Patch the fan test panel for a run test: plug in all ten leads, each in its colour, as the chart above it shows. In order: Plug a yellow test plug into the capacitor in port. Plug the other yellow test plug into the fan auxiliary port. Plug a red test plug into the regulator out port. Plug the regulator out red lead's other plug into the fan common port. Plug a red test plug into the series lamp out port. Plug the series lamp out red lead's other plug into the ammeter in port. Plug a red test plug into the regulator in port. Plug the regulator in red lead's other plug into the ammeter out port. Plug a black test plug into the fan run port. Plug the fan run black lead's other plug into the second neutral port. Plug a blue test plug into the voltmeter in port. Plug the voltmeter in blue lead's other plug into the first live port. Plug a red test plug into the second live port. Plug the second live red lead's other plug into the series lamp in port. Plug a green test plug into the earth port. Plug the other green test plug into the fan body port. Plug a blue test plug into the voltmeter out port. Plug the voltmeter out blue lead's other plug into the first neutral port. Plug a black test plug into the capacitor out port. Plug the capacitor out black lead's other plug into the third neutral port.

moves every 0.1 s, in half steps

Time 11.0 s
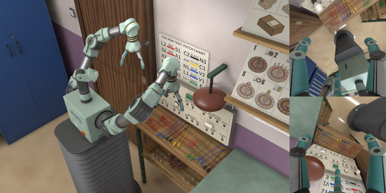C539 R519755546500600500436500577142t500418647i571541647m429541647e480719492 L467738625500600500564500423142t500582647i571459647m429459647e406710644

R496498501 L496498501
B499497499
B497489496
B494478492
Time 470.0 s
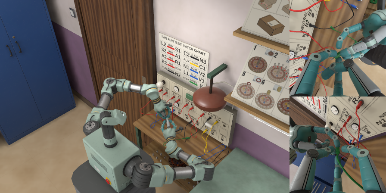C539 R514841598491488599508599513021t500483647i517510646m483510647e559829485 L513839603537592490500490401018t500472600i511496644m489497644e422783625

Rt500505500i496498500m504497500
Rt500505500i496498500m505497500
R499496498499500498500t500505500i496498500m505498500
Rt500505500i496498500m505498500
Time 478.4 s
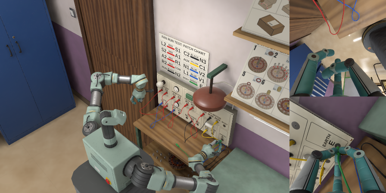C539 R597867568574505567496600497006t500491646i511506646m490506646e561835464 L464833640483597519566526430028t500472602i516490647m483491647e403770624

R520496517
R521496519t500518490i478487485m523486484
R518496516t500520488i476486482m525485481
Rt500522486i473485479m528484478
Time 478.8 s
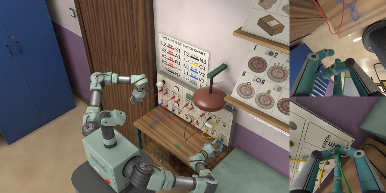C539 R598867570574505567496600497005t500491646i511506645m490506646e560835466 L463833639483597519566526430028t500472602i516490647m483491647e403770624

R516496513
hold
hold
hold
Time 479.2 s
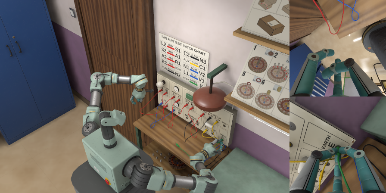C539 R599867570574505567496600497005t500492646i510506645m490506646e560835467 L463833639483597519566526430028t500472602i516490647m483491647e404770624

hold
hold
R505496503
R502496499
R497496497
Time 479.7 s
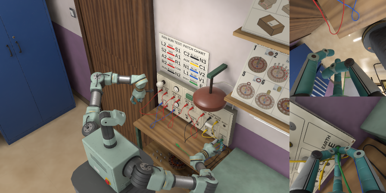C539 R599867570574505567496600497005t500492646i510506645m490506646e561835467 L463833640483597519566526430028t500472602i516490647m483491647e404770624

R496496495
hold
hold
hold
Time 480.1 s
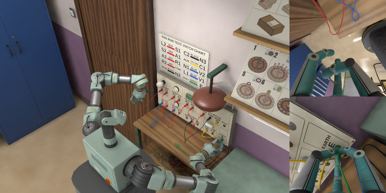C539 R599867570574505567496600497005t500491646i511506645m490506646e561835466 L464833640483597519566526430028t500472602i516490647m483491647e403770624

Rt500519488i476487482m525485481
Rt500515491i481489487m520488486
R497498497502500499500
hold
hold
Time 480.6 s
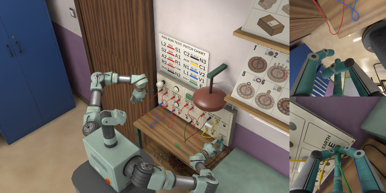C539 R599867570574505567497600497006t500491646i511506646m490506646e561835466 L464833640483597519566526430028t500472602i516490647m483491647e403770624

hold
Rt500516490i479489486m521488485 L514504486499502498500
R499496498t500508494i487493491m513492490 L531512472495502497500
Rt500493499i502502498m498501498 L561526445489506493500
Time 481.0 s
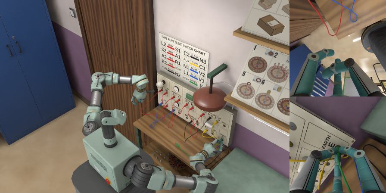C539 R599867570574504567497600497007t500490645i511506645m490506646e560835466 L466834638484597518566524429028t500472602i516490647m483491647e404770624

R500496500t500483501i512508501m487507501 L588538422485506489500
R499496498t500482502i514509502m486509502 L610550401480508485500
R497496497m488508501 L623556388479510484500
R492496491t500496500i505503501m495503500 L629560383478510482500
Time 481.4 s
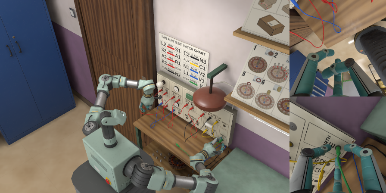C539 R599867570574504567497600497039t500472647i524514647m476514646e560835466 L482842624491599509564513424028t500472602i516490647m483491647e415775625

R483496483e504496492 L632562380478510482500
R463492465 L632562380476510481500
R444484448500498500500 L632562380476510481500
R417470431502490499500 L632562380476510481500
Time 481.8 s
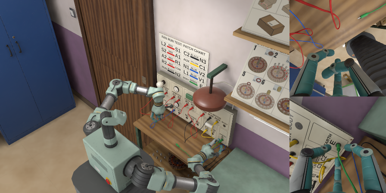C539 R594866565574504568497600497040t500472646i525514647m476514646e561835463 L502851607500600498561499420028t500472602i516490647m483491647e432784623

R398452421504476499500 L629564383476510481500
R381434422509454495500 L622576396476510481500
R373418429513434494500e513428375 L607588416476510481500
R369408440518418493500 L582600448479510481500
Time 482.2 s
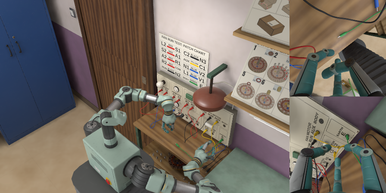C539 R577857554557500582499600501040t500472646i525514647m476514646e562831447 L521863591508599486556484419028t500472602i516490647m483491647e447796618

R370402447519408492500 L556604477482508484500
R375408453518408493500e497418396 L533586496487506487500
R381414456516410492500e495424416 L515560503
R396430462512422493500 L507532505
